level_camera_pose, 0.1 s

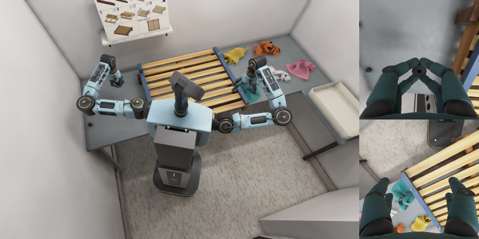R 419 930 721, 0 100 0, -98 0 17, 112, tips 19 -66 131, 19 66 131, -19 66 131, -19 -66 131. L -414 1044 837, 0 100 0, 93 0 37, 0, tips 19 8 130, 19 -8 130, -19 -7 130, -19 8 130. Base. Camera 1245, 2 88 47, 100 -2 0
R605732430500600500402500517112t500500500i500500500m500500500r500500500 L396761459500600500593500537000t500500500i500500500m500500500r500500500 B500500500

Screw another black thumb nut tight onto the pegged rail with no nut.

L397761459500600500593500537000t500501500i500501500m500501500r500499500 B520479443
